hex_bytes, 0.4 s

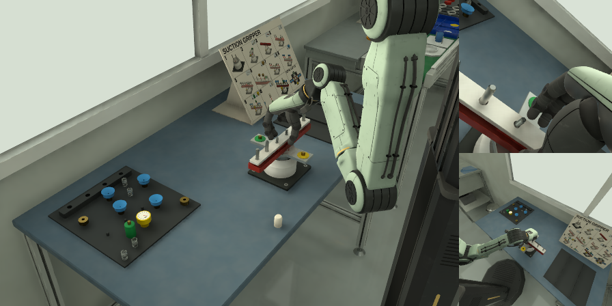R 155 782 1204, 1 100 1, -80 0 60, 44, tips 19 24 149, 30 88 150, 8 88 150, -13 49 76. Base. Camera 916, 0 57 82, 100 1 0

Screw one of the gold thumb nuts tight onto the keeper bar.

87784A5277FA7FB7E5B528078458008007B28008007BF8018007FC81C800800800
